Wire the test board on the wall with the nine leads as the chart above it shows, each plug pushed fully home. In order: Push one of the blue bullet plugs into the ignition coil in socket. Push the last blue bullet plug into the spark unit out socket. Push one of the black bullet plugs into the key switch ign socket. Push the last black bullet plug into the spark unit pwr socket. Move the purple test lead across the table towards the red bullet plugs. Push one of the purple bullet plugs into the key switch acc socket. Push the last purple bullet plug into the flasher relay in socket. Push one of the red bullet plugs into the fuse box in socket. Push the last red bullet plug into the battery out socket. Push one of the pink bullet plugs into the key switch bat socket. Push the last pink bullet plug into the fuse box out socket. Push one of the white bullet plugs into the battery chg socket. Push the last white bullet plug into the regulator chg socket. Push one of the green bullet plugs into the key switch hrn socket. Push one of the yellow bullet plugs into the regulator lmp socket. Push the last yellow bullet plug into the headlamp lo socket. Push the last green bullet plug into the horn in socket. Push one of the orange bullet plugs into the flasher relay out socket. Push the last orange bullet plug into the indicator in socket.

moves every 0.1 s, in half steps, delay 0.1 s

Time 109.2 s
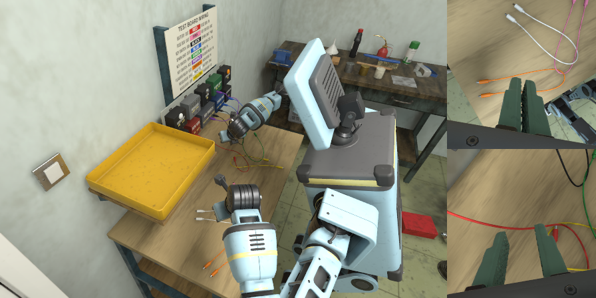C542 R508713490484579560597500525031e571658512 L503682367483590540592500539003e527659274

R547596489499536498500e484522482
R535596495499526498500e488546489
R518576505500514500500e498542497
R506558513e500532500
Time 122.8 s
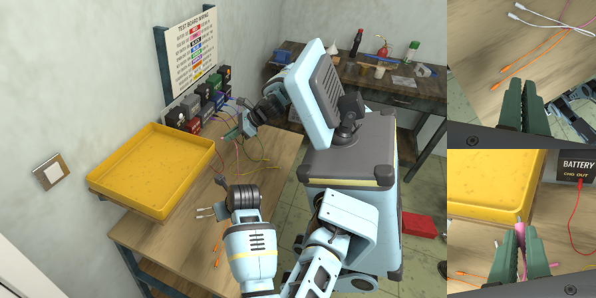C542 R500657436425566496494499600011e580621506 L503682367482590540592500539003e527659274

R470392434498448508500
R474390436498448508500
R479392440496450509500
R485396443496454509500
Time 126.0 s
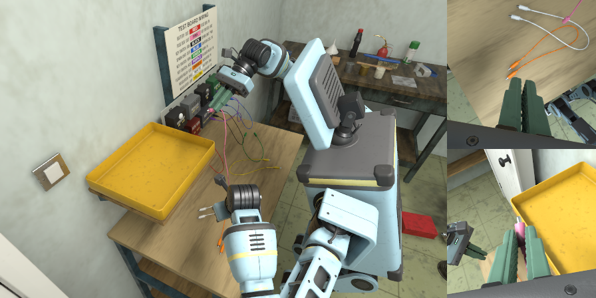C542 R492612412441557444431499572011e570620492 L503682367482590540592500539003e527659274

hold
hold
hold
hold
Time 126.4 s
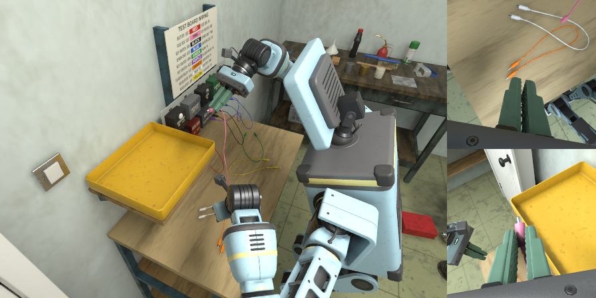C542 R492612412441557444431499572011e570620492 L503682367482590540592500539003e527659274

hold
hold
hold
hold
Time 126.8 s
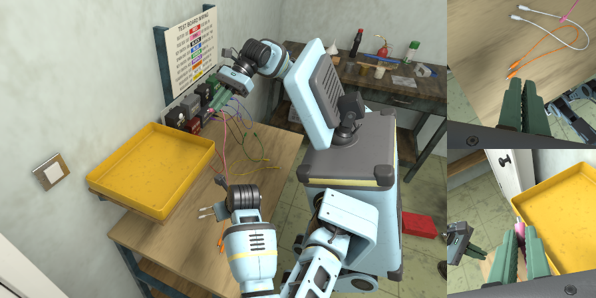C542 R492612412440557444431499572011e570620492 L503682367482590540592500539003e527659274

hold
hold
hold
hold
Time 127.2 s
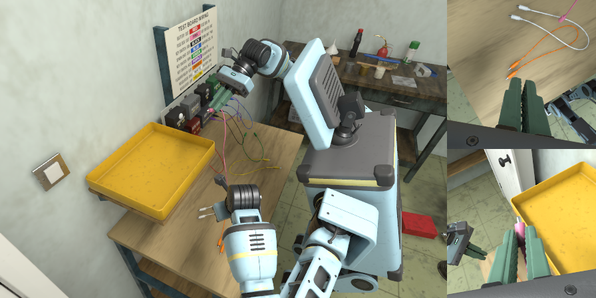C542 R492612412440557444431499572011e570620492 L503682367482590540592500539003e527659274

hold
hold
hold
hold
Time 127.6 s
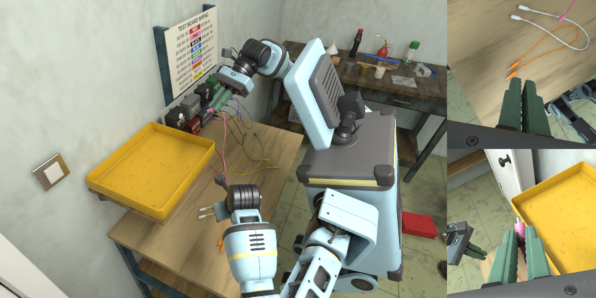C542 R492612412440557444431499572011e570620492 L503682367482590540592500539003e527659274

hold
hold
hold
hold
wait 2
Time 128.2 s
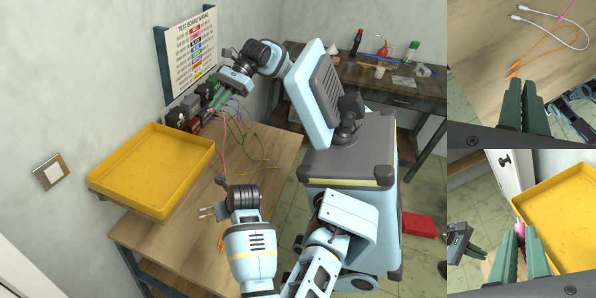C542 R492612412440557444431499572011e570620492 L503682367482590540592500539003e527659274

R510518515501506497500
R521540534502514496500
R530564559504524495500
R535580577505532492500e552508571
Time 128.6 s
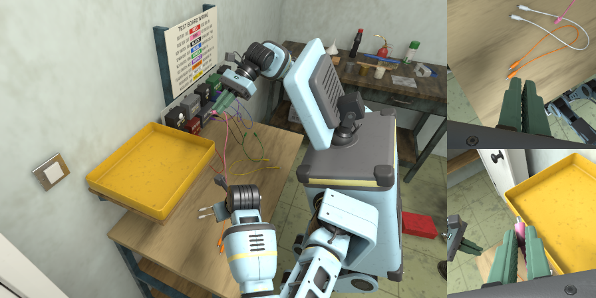C542 R496620418436559451439500579011e575621500 L503682367483590541592500539003e527659274

R534588587505534492500e557510571
R530588588505536492500e553512561
R523590589504536491500e548516553
R518590593502536489500
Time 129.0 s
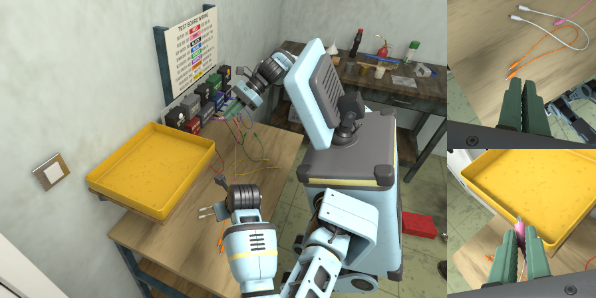C542 R503639437429564471462500592011e586624513 L503682367483590541592500539003e527659274

R513588596502536489500
R511586595504536491500
R506588596502536492500
R503588595502536492500e528526530
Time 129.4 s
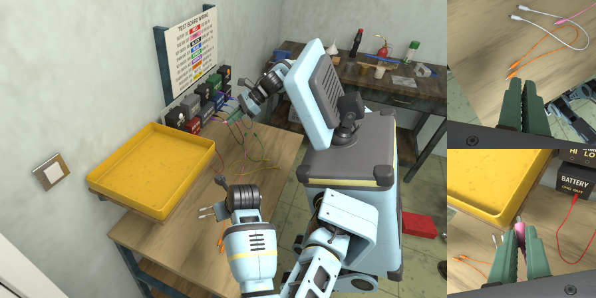C542 R505657458428569491487500599011e594631522 L503682367482590541592500539003e527659274

R499586595501534490500
R495584598499532491500
R493586597499532491500
R490584596500532493500
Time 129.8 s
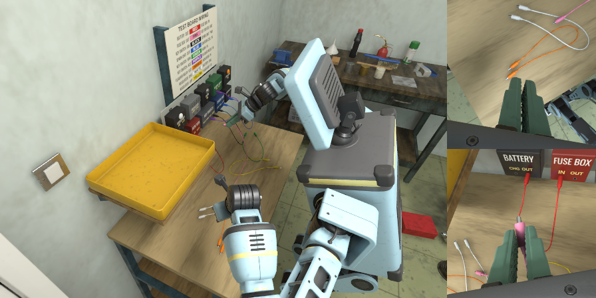C542 R504676478433573508512501599011e598638527 L503682367483590540592500539003e527659274

R486584594500530493500e506534513
R482584594498528494500e503532512
R476582593498526494500
R472580591500526496500
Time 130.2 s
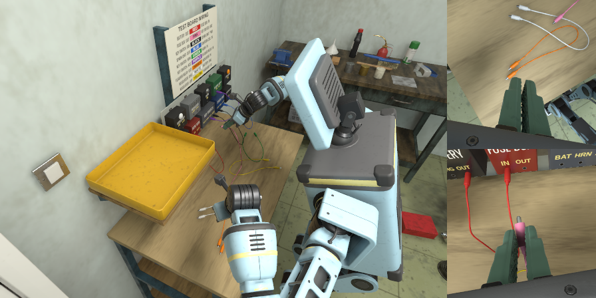C542 R501694499439577520532500595011e599646530 L503682367482590540592500539003e527659274

R463572583500522496500
R455562571499516498500
R452542552
R455524531500502500500e469506484
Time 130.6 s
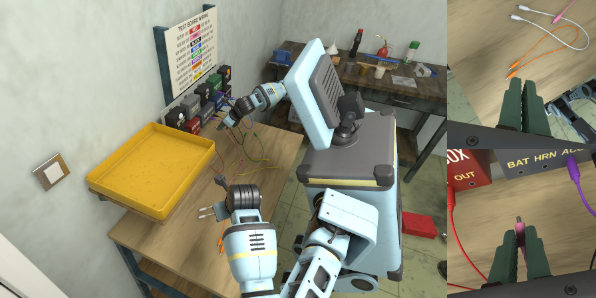C542 R493706513444578527544500590011e595653529 L503682367482590540592500539003e527659274

R471506514e478498488
hold
hold
hold
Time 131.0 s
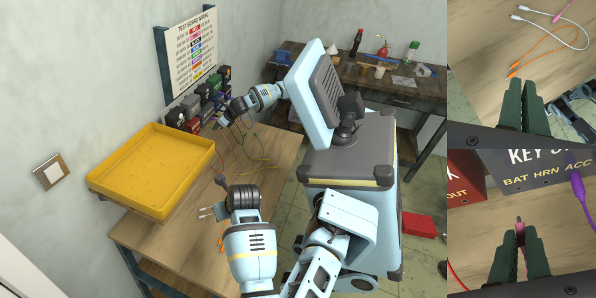C542 R488708516444578527544500590011e591654527 L503682367482590540592500539003e527659274

hold
hold
hold
hold
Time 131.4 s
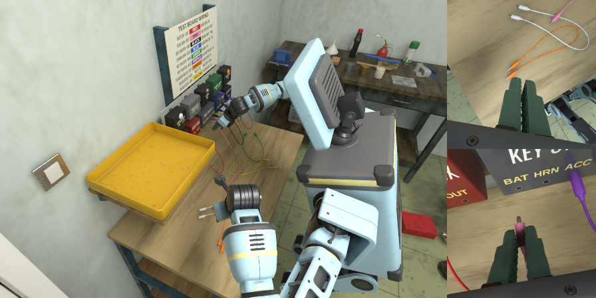C542 R488708516444578527544500590011e591654527 L503682367483590540592500539003e527659274

hold
hold
hold
hold
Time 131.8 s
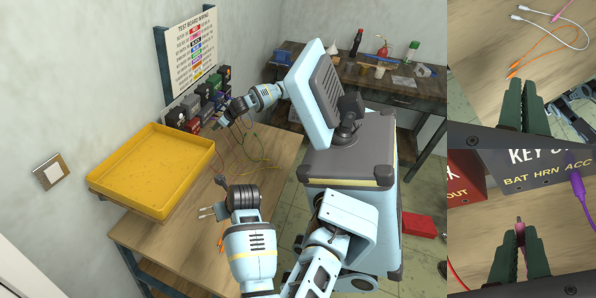C542 R488708516444578527544500590011e591654527 L503682367482590540592500539003e527659274

hold
hold
hold
hold
hold
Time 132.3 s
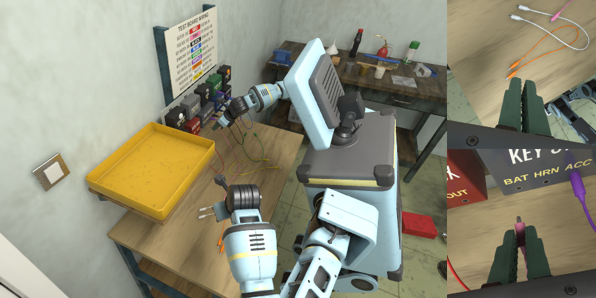C542 R488708516444578527544500590011e591654527 L503682367482590540592500539003e527659274

hold
hold
hold
hold
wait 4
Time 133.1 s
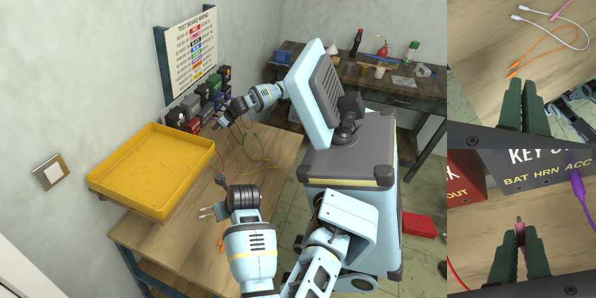C542 R488708516444578527544500590011e591654527 L503682367482590540592500539003e527659274

hold
hold
hold
hold
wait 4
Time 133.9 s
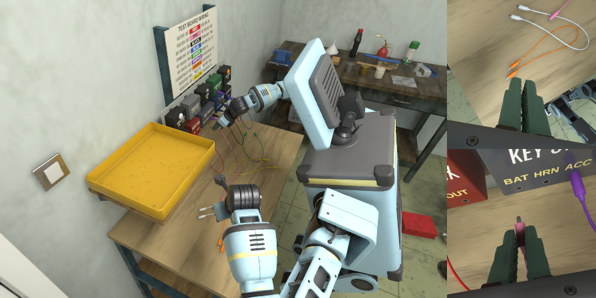C542 R488708516444578527544500590011e591654527 L503682367482590540592500539003e527659274

hold
hold
hold
hold
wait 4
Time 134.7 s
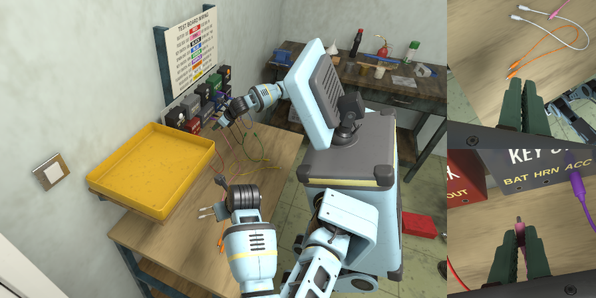C542 R488708516444578527544500590011e591654527 L503682367482590540592500539003e527659274

hold
hold
hold
hold
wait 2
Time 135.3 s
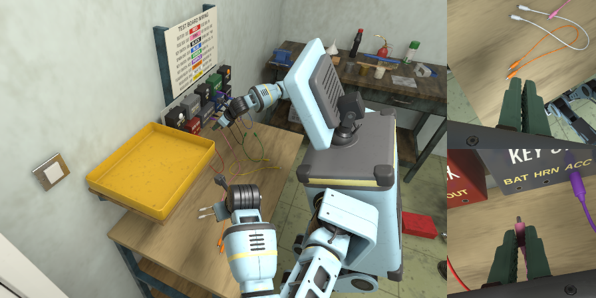C542 R488708516444578527544500590011e591654527 L503682367482590540592500539003e527659274

hold
R489498512
R477498524
R473498524
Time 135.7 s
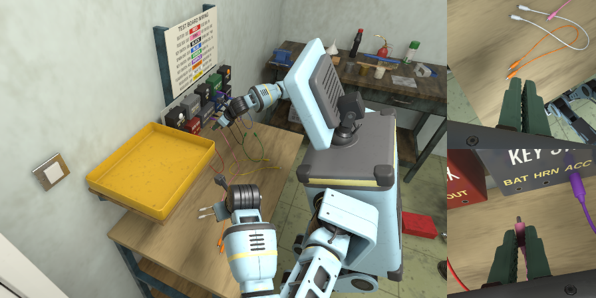C542 R488708517444578527544500590011e591654527 L503682367482590540592500539003e527659274

R476500518
R481500512500500500500
R485500507
R485498507
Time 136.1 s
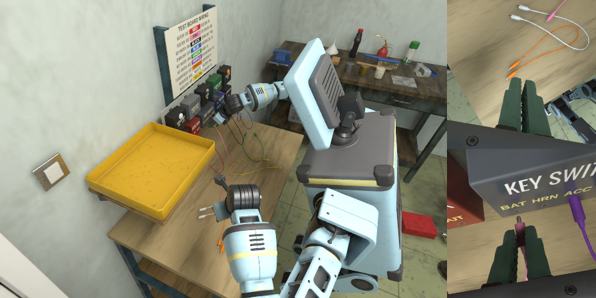C542 R482708521444579527544500590011e588655525 L503682367482590540592500539003e527659274

R484500508501500502500
R482500509502500503500
R480500510503500505500
R475500513503500505500
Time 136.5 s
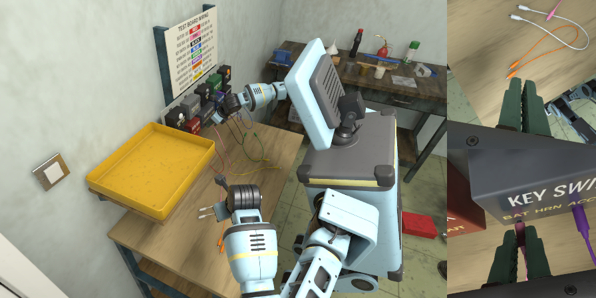C542 R480708522444578527544500590011e585656524 L503682367482590540592500539003e527659274

R475498513502500506500
R475498513503500508500
R478500514
R488500507502500503500
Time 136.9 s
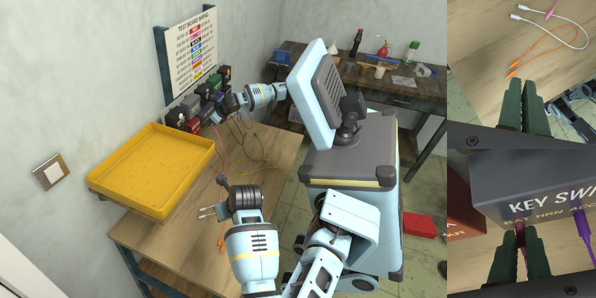C542 R479708522444578527544500590011e585656523 L504681367482590541592500539003e527659274

R498500504500500500500e503490501
R498500501
R500500500500500500500
hold
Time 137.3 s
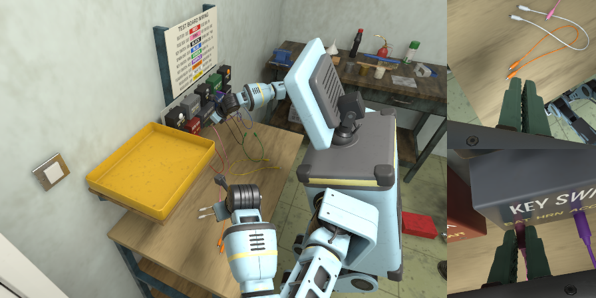C542 R479708522444578527543500590011e585655524 L503682367482590540592500539003e527658274

R500500500
hold
hold
hold
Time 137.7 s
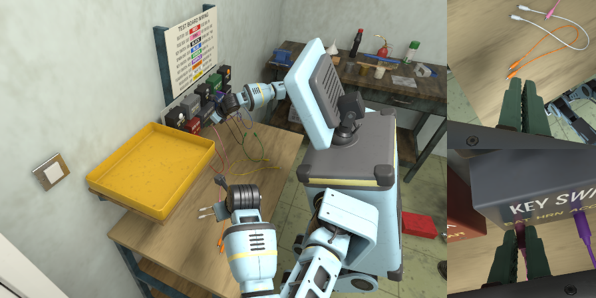C542 R479708522444578527543500590011e585655524 L503682367483590540592500539003e527658274

hold
R503500501
hold
hold
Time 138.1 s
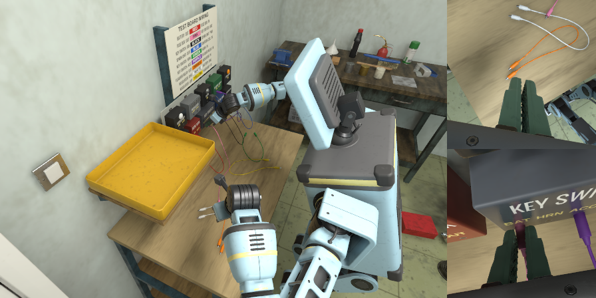C542 R479708522444578527543500590011e585655524 L503682367483590540592500539003e527658274

R503500501499500498511
hold
hold
hold
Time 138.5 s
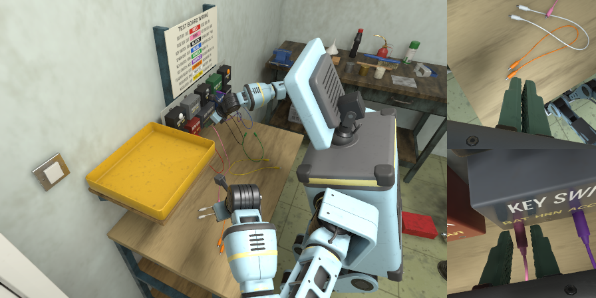C542 R479708522444579527543500590022e585655524 L503682367482590540592500539003e527658274

R508492495
R526480486
R541470464500492500500
R546472435500476500500
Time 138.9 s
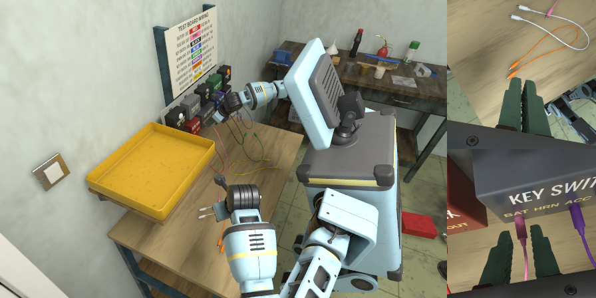C542 R483705520444578526543500590022e587654525 L503682367483590540592500539003e527658274

R533482410500456500509
R514496399500442500500e514496508
R503510396500436500500e504502502
R498516400500432500500e491510496
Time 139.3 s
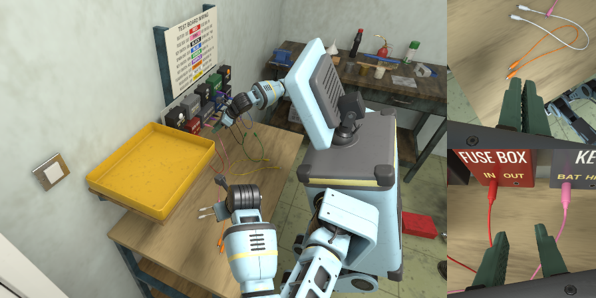C542 R488702501438578506510500599031e593652528 L503682367483590540592500539003e527659274

R497516402500432500500
R501516405500432500500
R505516407500432500500
R506518409500430500500
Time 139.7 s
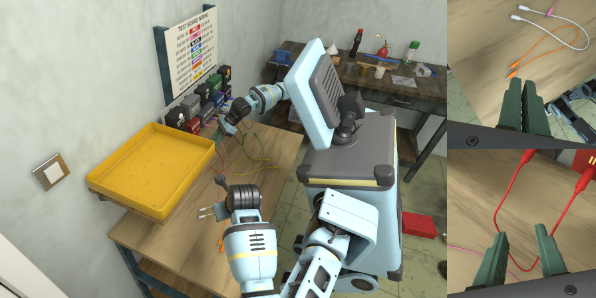C542 R489706478445579472455500589031e589657526 L503682367482590540592500539003e527659274

R510520411500430500500
R513524412500430500500
R514530413500432500500e454534465
R516536414503432501500
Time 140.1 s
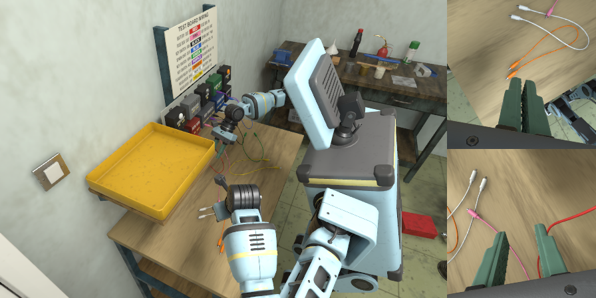C542 R491710461463579450421501561031e583663522 L503682367482590540592500539003e527659274

R518544416503432501500
R519554417500434500500
R516564424500440500500
R514572432501452502500e456538438
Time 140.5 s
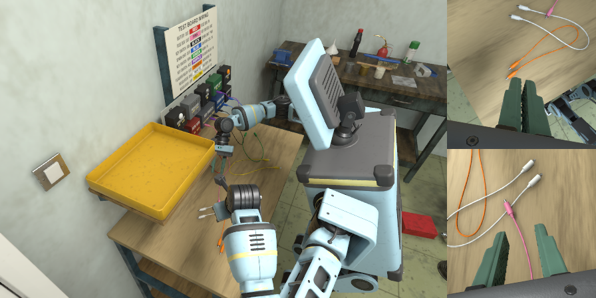C542 R495720443491578439401501516031e571672512 L503682367482590540592500539003e527659274

R509570447501468502500
R504560469
R501544487
R501520497500500500500
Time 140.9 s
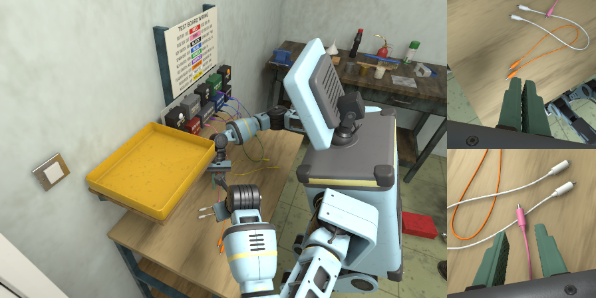C542 R496734434502579438400500497031e564680501 L503682367482590540592500539003e527659274

hold
hold
hold
R502516485
R503532467501500502500
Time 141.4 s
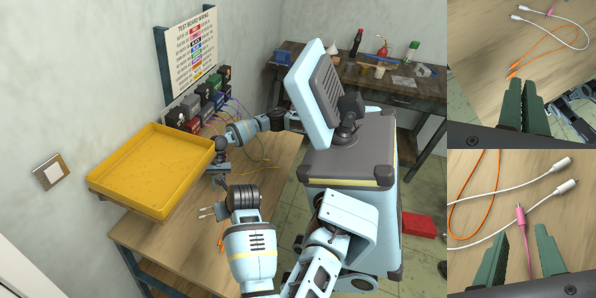C542 R496735433502579438400500497031e564681500 L503682367482590540592500539003e527659274

R504538465
R501530471
R500526481
R501518487
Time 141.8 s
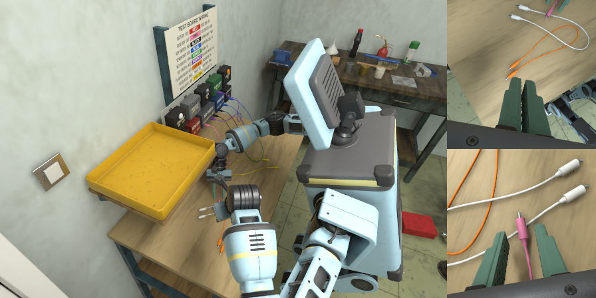C542 R497743426502579439400500497031e563686496 L503682367482590540592500539003e527659274

Re496496498
R499502498
hold
R500500500500500500469
